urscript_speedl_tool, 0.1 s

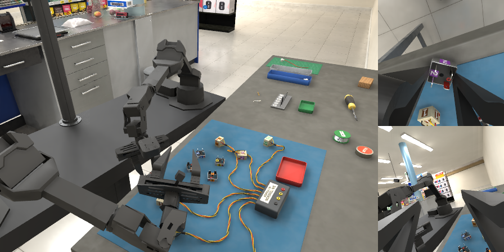R -20 392 523, 16 -33 93, 99 6 -15, 50. L -121 554 639, 15 97 -19, 90 -5 44, 28. Camera 575, 0 52 86, 100 0 0

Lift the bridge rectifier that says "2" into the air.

speedl(in_tool([0.000, 0.000, 0.000, -0.02, 0.01, 0.02]), a=5) # right
rq_move(62) # right
speedl(in_tool([-0.006, 0.005, -0.026, -0.04, 0.04, -0.01]), a=5) # left
rq_move(186) # left
